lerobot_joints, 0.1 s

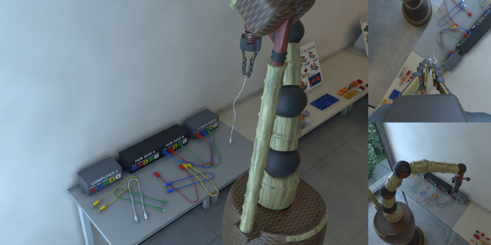R joints 30 12 15 83 0 69 -163, 548 -297 507, 0 -1 -100, 73 69 0, 10. Torso joints 341. Base. Camera -592 879 1423, 65 -46 -61, -57 -82 3
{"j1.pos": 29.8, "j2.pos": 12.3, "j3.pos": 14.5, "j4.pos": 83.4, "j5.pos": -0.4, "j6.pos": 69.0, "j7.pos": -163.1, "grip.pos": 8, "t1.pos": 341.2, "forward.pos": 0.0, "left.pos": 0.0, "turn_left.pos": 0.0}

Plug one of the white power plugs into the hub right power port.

{"j1.pos": 29.0, "j2.pos": 8.6, "j3.pos": 16.7, "j4.pos": 88.7, "j5.pos": -0.4, "j6.pos": 65.3, "j7.pos": -163.4, "grip.pos": 5, "t1.pos": 341.3, "forward.pos": 0.0, "left.pos": 0.0, "turn_left.pos": 0.0}
